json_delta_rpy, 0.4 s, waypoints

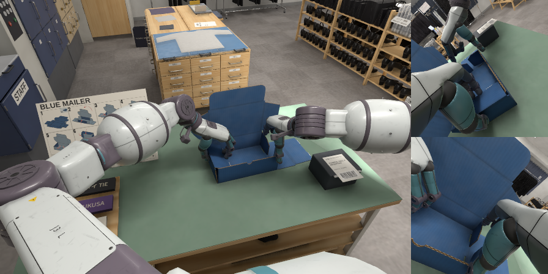R 735 -120 906, 16 0 -99, 99 -1 16, 80, tips 21 -11 153, 21 124 154, 9 54 93. L 745 92 891, 7 -1 -100, -3 100 -1, 49, tips 20 -26 153, 30 -96 155, 6 -95 153. Base. Camera 89 253 1535, 76 -14 -64, -21 -98 -3

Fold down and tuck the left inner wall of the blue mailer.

{"right": {"position": {"x": -1.9, "y": -1.3, "z": -5.9}, "rotation": {"roll": 0.1, "pitch": 3.6, "yaw": -0.5}, "grip": 0.72, "thumb": {"thumb_x": -0.1, "thumb_y": -2.6, "thumb_z": -0.9}, "index": {"index_x": 0.2, "index_y": 5.2, "index_z": -1.8}, "middle": {"middle_x": -0.8, "middle_y": -0.2, "middle_z": 0.1}}, "left": {"position": {"x": -0.2, "y": 0.3, "z": -1.0}, "rotation": {"roll": 0.8, "pitch": 0.5, "yaw": -0.4}, "grip": 0.29, "thumb": {"thumb_x": 1.0, "thumb_y": -24.0, "thumb_z": -6.0}, "index": {"index_x": -0.2, "index_y": 15.3, "index_z": -2.9}, "middle": {"middle_x": 0.9, "middle_y": 6.0, "middle_z": -0.1}}}
